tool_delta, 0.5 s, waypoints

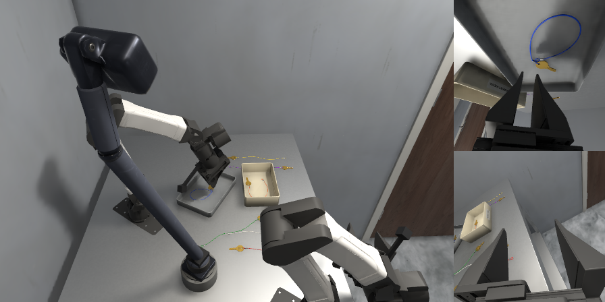R 373 676 520, 12 30 95, 95 24 -20, 75. L -50 760 785, 33 91 25, -63 1 78, 19. Camera 810, 0 61 79, 100 -1 0

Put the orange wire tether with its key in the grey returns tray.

R500500500 L422473503484502467500
